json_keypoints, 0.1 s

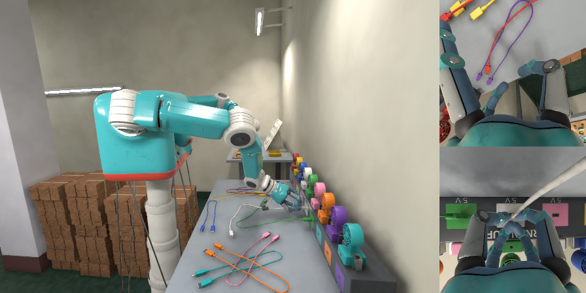R 578 -40 50, 83 -1 -56, 41 69 60, 8, tips 0 -16 120, 16 0 121, 0 6 116, -2 0 115. L 424 306 120, 0 0 -100, -99 -14 0, 26, tips 0 20 111, 96 0 108, 0 -20 111, -96 0 109. Base. Camera 318 -886 465, -6 98 -19, 100 5 -5
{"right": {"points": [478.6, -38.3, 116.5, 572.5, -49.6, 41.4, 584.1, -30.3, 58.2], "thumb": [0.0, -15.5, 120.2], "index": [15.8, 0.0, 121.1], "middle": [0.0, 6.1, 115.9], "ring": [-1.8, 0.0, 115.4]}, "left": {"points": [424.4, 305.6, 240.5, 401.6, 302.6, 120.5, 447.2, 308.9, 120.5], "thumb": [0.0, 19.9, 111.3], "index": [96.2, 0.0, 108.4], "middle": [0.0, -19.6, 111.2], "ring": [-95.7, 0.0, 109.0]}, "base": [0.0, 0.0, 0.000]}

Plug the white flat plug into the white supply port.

{"right": {"points": [475.7, -37.3, 116.4, 572.3, -46.9, 45.2, 580.5, -33.2, 57.3], "thumb": [0.0, -16.5, 120.2], "index": [16.8, 0.0, 121.1], "middle": [0.0, 6.0, 116.9], "ring": [-2.8, 0.0, 115.4]}, "left": {"points": [426.1, 305.7, 239.7, 403.1, 302.7, 119.7, 448.8, 309.1, 119.7], "thumb": [0.0, 19.8, 111.3], "index": [96.3, 0.0, 108.3], "middle": [0.0, -20.3, 110.9], "ring": [-96.3, 0.0, 108.9]}, "base": [-0.1, 0.0, 0.000]}
